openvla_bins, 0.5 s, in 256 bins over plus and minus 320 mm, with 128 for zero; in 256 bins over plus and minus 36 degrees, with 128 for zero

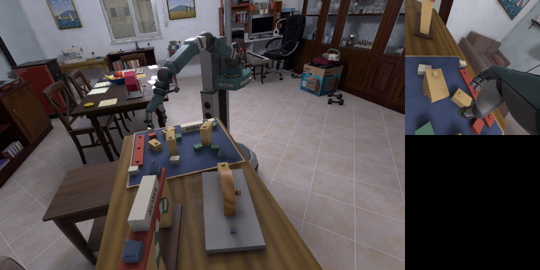R -218 -58 972, 17 87 46, -72 43 -55, 56, tips 15 11 124, 21 83 125, 4 82 125. Base. Camera 589, -9 -84 -53

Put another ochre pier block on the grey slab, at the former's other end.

117 146 131 128 131 130 150 128 128 128 128 128 128 128 128 128 128 128 128
